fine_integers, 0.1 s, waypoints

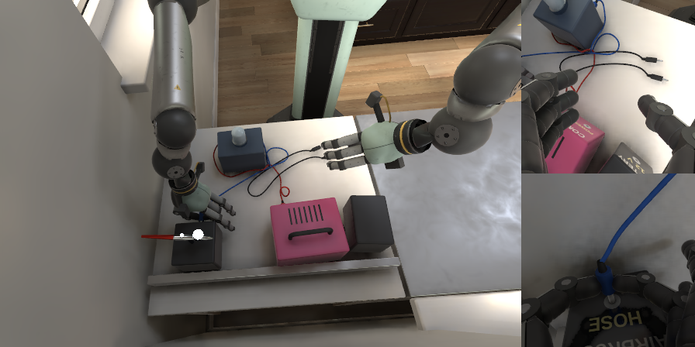R 740 -301 794, 19 6 -98, -8 100 5, 8, tips 0 -15 128, 23 78 145, 0 11 130, -23 82 144. L 587 30 956, -29 -57 -77, -63 72 -29, 60, tips 0 40 145, 23 -38 146, 0 -38 147, -23 -38 147. Base. Camera 940 -75 1470, -46 -12 -88, -15 99 -6
74003,-30131,79399,-1125,29483,844,805,0,-1490,12838,2303,7760,14502,0,1084,13025,-2303,8200,14381,58664,2994,95577,7845,-24474,6598,6016,0,4004,14492,2303,-3775,14634,0,-3782,14663,-2303,-3787,14669,0,0,0

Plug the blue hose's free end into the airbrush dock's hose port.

74109,-30140,79374,-1188,29423,850,0,0,-667,12494,2303,7732,14513,0,-509,11926,-2303,8252,14351,58709,3026,95486,7812,-24428,6647,6021,0,3960,14489,2303,-3730,14640,0,-3815,14667,-2303,-3838,14670,-6,20,6
